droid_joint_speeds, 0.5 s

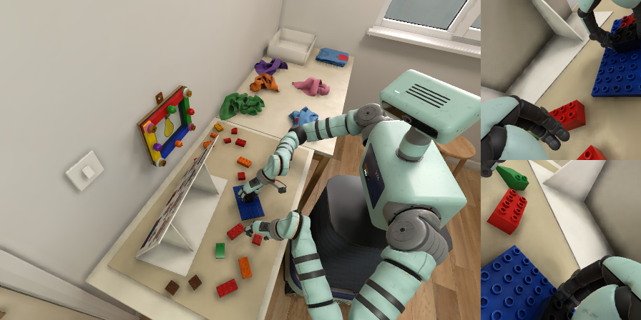R joints 62 25 -50 104 58 -102 81, 522 19 38, 1 0 -100, 93 37 1, 26, tips 13 21 104, 17 59 105, 3 60 105. L joints 46 61 -40 132 67 -96 86, 471 179 60, 0 0 -100, -98 21 0, 41, tips 13 -12 105, 18 -66 106, 4 -67 105. Torso joints 166. Base. Camera 539 528 868, 4 -65 -76, -99 -14 6

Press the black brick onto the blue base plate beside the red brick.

[-0.03, -0.01, -0.03, -0.05, -0.08, 0.10, -0.05, 0.86, 0.000, 0.000, 0.000, 0.000, 0.000, 0.000, 0.000, 0.000, 0.000, 0.00, 0.00, 0.00, -0.01, 0.00, 0.01, -0.01, 0.49, 0.000, 0.000, 0.000, 0.000, 0.000, 0.000, 0.000, 0.000, 0.000, 0.000, 0.000, 0.000, 0.000]
